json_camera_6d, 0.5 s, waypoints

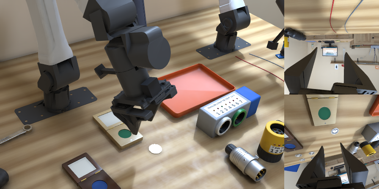R -3 61 834, 36 83 42, 65 -55 52, 46. L 453 -79 1050, 38 89 -27, 92 -31 25, 75. Camera 1487, 8 -80 -60
{"right": {"position": [-0.003, 0.061, 0.834], "rotation": [-0.667, -0.088, 0.740, 0.652, -0.549, 0.523], "gripper": 0.046}, "left": {"position": [0.453, -0.079, 1.050], "rotation": [-0.136, 0.344, 0.929, 0.917, -0.312, 0.250], "gripper": 0.075}}

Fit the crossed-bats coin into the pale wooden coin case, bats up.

{"right": {"position": [0.021, 0.077, 0.864], "rotation": [-0.851, -0.062, 0.522, 0.479, -0.502, 0.720], "gripper": 0.043}, "left": {"position": [0.453, -0.079, 1.050], "rotation": [-0.136, 0.344, 0.929, 0.917, -0.312, 0.250], "gripper": 0.075}}
